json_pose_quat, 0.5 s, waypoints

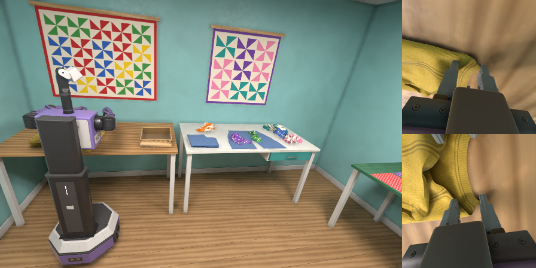R 645 -13 24, -9 27 -96, 100 3 -9, 36. L 643 101 25, -9 -27 -96, 100 -2 -8, 36. Base. Camera -1362 -675 881, 90 -17 -39, -15 -98 9
{"right": {"position": [0.645, -0.013, 0.024], "rotation": [0.130, -0.694, -0.705, -0.067], "gripper": 0.036}, "left": {"position": [0.643, 0.101, 0.025], "rotation": [0.068, 0.701, 0.698, -0.129], "gripper": 0.036}, "base": [0.000, 0.000, 0.000]}

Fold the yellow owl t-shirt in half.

{"right": {"position": [0.642, -0.012, 0.018], "rotation": [0.130, -0.694, -0.705, -0.068]}, "left": {"position": [0.642, 0.099, 0.019]}, "base": [-0.001, 0.000, 0.000]}
